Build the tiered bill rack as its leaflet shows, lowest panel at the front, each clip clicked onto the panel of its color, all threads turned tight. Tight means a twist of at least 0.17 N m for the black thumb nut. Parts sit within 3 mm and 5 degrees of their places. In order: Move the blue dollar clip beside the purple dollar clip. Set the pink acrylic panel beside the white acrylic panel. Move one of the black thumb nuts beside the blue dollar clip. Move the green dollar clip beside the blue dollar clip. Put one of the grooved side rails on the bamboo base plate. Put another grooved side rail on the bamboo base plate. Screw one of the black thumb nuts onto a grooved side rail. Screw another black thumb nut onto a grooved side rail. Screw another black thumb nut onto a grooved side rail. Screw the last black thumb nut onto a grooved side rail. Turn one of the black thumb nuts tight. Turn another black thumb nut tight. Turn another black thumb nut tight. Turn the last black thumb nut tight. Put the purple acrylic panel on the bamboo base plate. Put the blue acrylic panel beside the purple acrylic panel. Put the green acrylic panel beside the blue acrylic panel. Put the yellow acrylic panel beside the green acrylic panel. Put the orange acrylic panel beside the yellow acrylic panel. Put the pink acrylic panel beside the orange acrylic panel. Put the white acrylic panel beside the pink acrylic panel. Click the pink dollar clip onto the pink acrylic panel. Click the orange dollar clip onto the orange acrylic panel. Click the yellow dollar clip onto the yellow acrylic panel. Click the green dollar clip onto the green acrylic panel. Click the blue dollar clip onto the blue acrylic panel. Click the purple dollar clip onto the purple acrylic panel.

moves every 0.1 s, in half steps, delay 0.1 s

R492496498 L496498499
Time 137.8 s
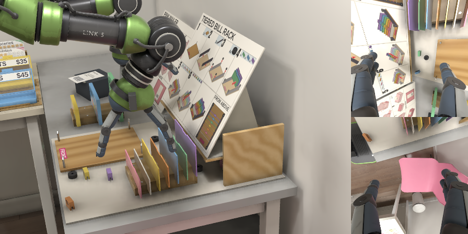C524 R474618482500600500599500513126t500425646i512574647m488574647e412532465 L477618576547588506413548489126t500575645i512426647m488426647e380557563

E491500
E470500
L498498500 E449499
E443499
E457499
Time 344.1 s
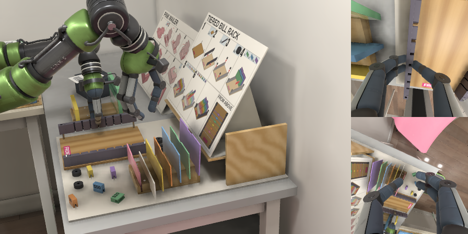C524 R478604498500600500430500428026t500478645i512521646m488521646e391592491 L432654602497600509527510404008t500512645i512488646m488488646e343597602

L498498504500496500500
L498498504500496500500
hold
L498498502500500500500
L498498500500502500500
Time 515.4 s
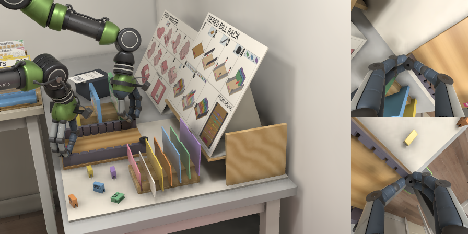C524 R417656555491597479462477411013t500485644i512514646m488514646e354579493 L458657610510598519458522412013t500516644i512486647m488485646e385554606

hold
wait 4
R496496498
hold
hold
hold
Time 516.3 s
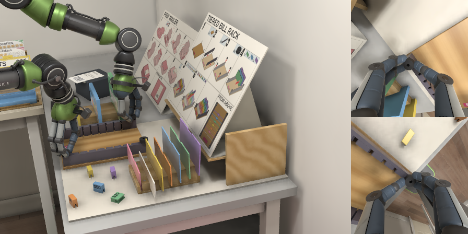C524 R417656555491597479458477412013t500484644i512514646m488514646e353579493 L458657610510598520458522412013t500516644i512486647m488485646e385554606

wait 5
Rt500516493i500485494m500486494 Lt500484493i500515493m500513494
Rt500505499i500496499m500496499 Lt500495499i500505499m500504499
Rt500499500i500501500m500501500 Lt500501500i500499500m500499500
Rt500498500i500502500m500502500 Lt500502500i500498500m500498500
Rt500498500i500504500m500503500 Lt500502500i500497500m500496500
Rt500497500i500505500m500505500 Lt500503500i500495500m500495500
Rt500495500i500507500m500507500 Lt500505500i500492499m500494500
Rt500494500 Lt500506500i500494499m500496500
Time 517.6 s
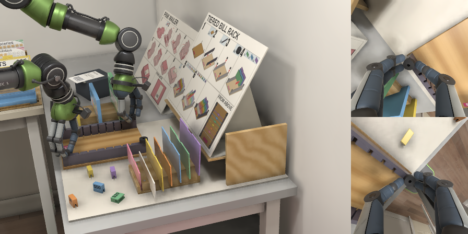C524 R417656554490597479458477412024t500479645i512519647m488519647e353579493 L458656610510598520458522412024t500522645i512480647m488480646e386554606

Rt500497500i500503500m500503500 Lt500502500
Rt500500501 Li500499500
R498500500500492500500t500501500 L496498500500494500500
R496500500500460500500 L498498500500468500500
R494500499500424500500 L500498500500438500500
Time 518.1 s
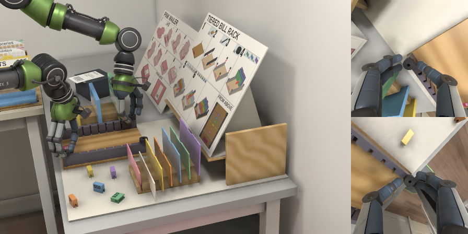C524 R417656554491597479461477411029t500476645i512522647m488522647e353579493 L458656610509598520460522411029t500524645i512477646m488478646e385554606

R494498499500390500500 L500498498500410500500
R494498499500370502500 L500498498500396500500
R494498499500360502500 L502498498500388500500
R494498499502356502500 L502498500500386500500
R494500499502356502500 L502498500500386500500
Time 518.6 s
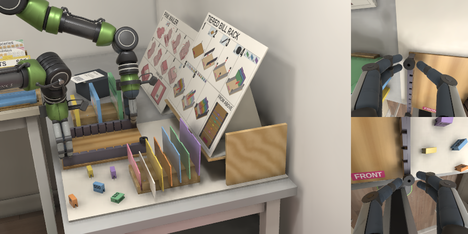C524 R416656554510597478543476413029t500476645i512522647m488522647e355579494 L458656610493597522528523407029t500524645i512477646m488478646e381558606

R494500497502356502500 L502498502500388500500
R496498498500356500500 L500498502500396498500
R497498496500358502500 L502498502500412498500
R497500496500370502500 L498498500500444498500
R497500496500390502500
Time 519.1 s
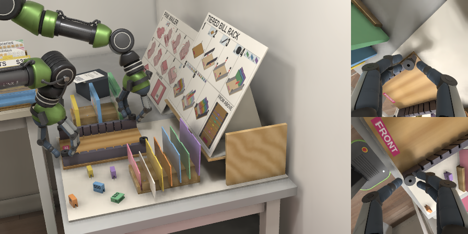C524 R416656553523597501597477507029t500476645i512522647m488522647e358579497 L459656610480597510587522455029t500524645i512477646m488478646e377561605

R498498498500430502500 L498498498500492500500
R498498500500466500500
R500498500
hold
hold
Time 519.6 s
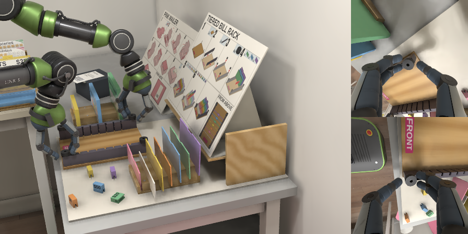C524 R416656553521597508590478537029t500476645i512522647m488522647e358579498 L459656610480597509588523458029t500524645i512477646m488478646e377561605

Rt500504500i500495500m500495500 Lt500497500i500505500m500504500
hold
Ri500495500m500495500
Rt500504501i500494500m500495500 Lt500497500i500505500m500504500
Rt500504501i500494500m500495500 Lt500497500i500505500m500504500
Rt500504501i500499500m500494500 Lt500497501
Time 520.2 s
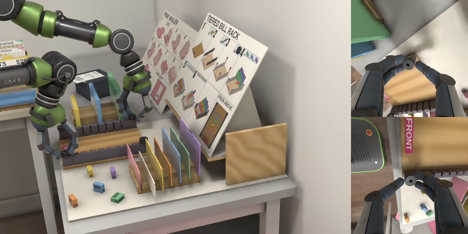C524 R416656553521597508590478537018t500481646i512517647m488517647e358579498 L459656610479597509588523458020t500519645i512482647m488483646e377561605

Rt500501499i500498499m500498499 Lt500497501i500499500m500499500
Rt500511495i500490496m500491496 L498498500t500501500i500502499m500501500
Rt500520490i500482493m500485493 Lt500490496i500510497m500509497
Rt500518492 Lt500481491i500518493m500517494
R498498500500508500500 L498498500500506500500t500476488i500521491m500520491
R498498502500538500500 L496498498500530500500
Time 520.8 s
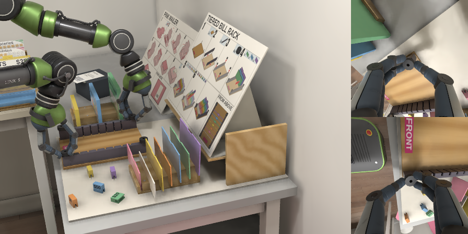C524 R416656553521597508590478536014t500484644i512515647m488515646e358579498 L459657610479597509588523458014t500516644i512485646m488485646e377561605

R498498502500574500500m500486494 L496496498500558500500t500480491i500518493m500518493
R498498504500606500500t500518492i500483493m500484494 L494496497500586498500t500482492i500517494m500516494
R500498504500626498500t500520491i500482492m500483493 L494496497500598498500t500484493i500515494m500514495
R500498504500636498500t500522489i500480491m500482492 L494496497500598500500t500481491i500516493m500516493
R500498504500638498500t500523488i500479490m500481491 L494496497500584500500t500485494i500513495m500513495
